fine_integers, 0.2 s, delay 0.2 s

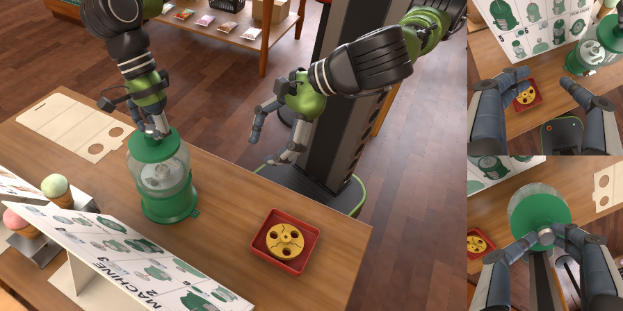R 671 -30 1045, -1 -18 -98, 0 -98 18, 18, tips 0 -18 143, 12 17 145, -12 17 146. L 556 178 1072, 61 -12 -79, -19 -98 0, 44, tips 0 31 145, 12 -30 147, -12 -30 147. Base. Camera 873 437 1502, -45 -49 -75, -74 68 0
67123,-3040,104451,29620,-3,-205,1770,0,-1777,14344,1152,1665,14529,-1151,1740,14585,55631,17837,107234,28978,-2761,10018,4381,0,3068,14524,1151,-3025,14693,-1151,-3021,14704,0,0,0

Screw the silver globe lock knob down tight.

67343,-3169,104543,25571,-15594,-1359,321,0,1497,12492,1151,-760,13390,-1151,-896,13347,55603,17827,107251,28981,-2763,10029,4398,0,3109,14519,1152,-2989,14687,-1151,-3010,14710,-12,-10,-3
